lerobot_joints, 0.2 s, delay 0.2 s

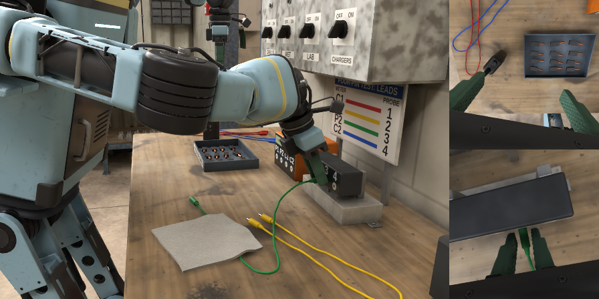R joints 90 27 -87 88 58 -70 52, 584 -99 78, 40 10 -91, 24 -97 0, 22. L joints 6 129 6 119 124 -70 28, 358 393 280, 0 0 -100, 0 -100 0, 110. Torso joints 489. Base. Camera 405 -869 363, -3 96 -28, 100 3 0
{"right_j1.pos": 90.0, "right_j2.pos": 26.6, "right_j3.pos": -87.3, "right_j4.pos": 87.9, "right_j5.pos": 58.4, "right_j6.pos": -69.9, "right_j7.pos": 51.9, "right_grip.pos": 20, "left_j1.pos": 6.4, "left_j2.pos": 129.3, "left_j3.pos": 6.3, "left_j4.pos": 118.9, "left_j5.pos": 124.1, "left_j6.pos": -69.6, "left_j7.pos": 27.7, "left_grip.pos": 100, "t1.pos": 489.5, "forward.pos": 0.0, "left.pos": 0.0, "turn_left.pos": 0.0}

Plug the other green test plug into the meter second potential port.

{"right_j1.pos": 93.5, "right_j2.pos": 31.0, "right_j3.pos": -86.9, "right_j4.pos": 96.8, "right_j5.pos": 62.9, "right_j6.pos": -71.3, "right_j7.pos": 47.4, "right_grip.pos": 23, "left_j1.pos": 6.5, "left_j2.pos": 129.4, "left_j3.pos": 6.3, "left_j4.pos": 119.0, "left_j5.pos": 124.1, "left_j6.pos": -69.5, "left_j7.pos": 27.8, "left_grip.pos": 100, "t1.pos": 489.7, "forward.pos": 0.1, "left.pos": 0.0, "turn_left.pos": 0.0}
